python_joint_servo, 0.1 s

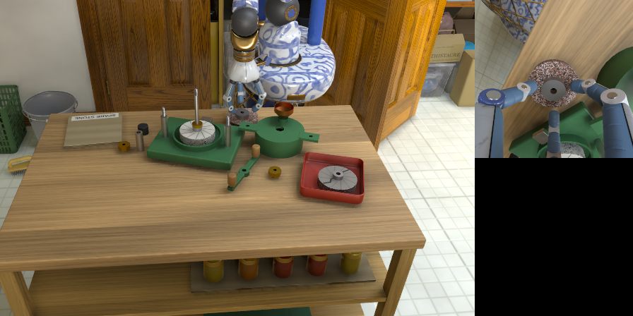R joints 64 19 40 132 -20 36 -12, 353 -150 58, 0 1 -100, 100 8 0, 56, tips 0 -36 147, 31 18 146, -31 18 147. Torso joints 523. Base. Camera 1572 -288 761, -80 8 -59, 9 100 2
arm.servo_j([1.112, 0.329, 0.703, 2.300, -0.357, 0.620, -0.215])
arm.gripper.move(0.056)
arm.move_thumb(0.000, -0.036, 0.147)
arm.move_index(0.031, 0.018, 0.146)
arm.move_middle(-0.031, 0.018, 0.147)
torso.move(0.523)
base.move(0.000, 0.000, 0.000)

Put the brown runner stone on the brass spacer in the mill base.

arm.servo_j([1.079, 0.363, 0.671, 2.309, -0.406, 0.581, -0.188])
arm.move_middle(-0.030, 0.018, 0.147)
